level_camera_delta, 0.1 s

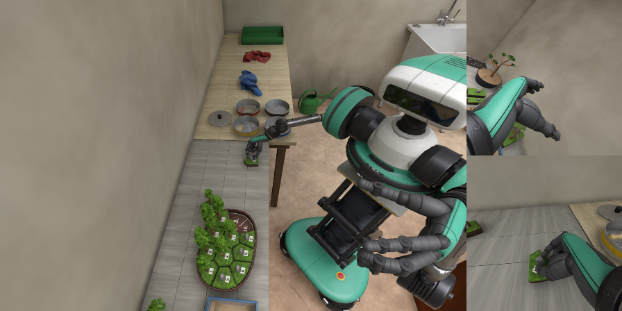R 51 957 848, -27 78 -57, -90 1 44, 10, tips 17 31 125, 15 67 126, 6 44 74, -10 40 66, -21 39 59. L 177 320 167, -95 2 32, 32 13 94, 96, tips 15 12 123, 21 -106 124, 4 -106 125, -13 -107 122, -28 -104 102. Base. Camera 1001, -4 74 67, 100 5 0

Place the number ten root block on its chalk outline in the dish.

R499501500500500500490t499509498i501493499m500500499r500500500l500500500 L499500500 B500500500
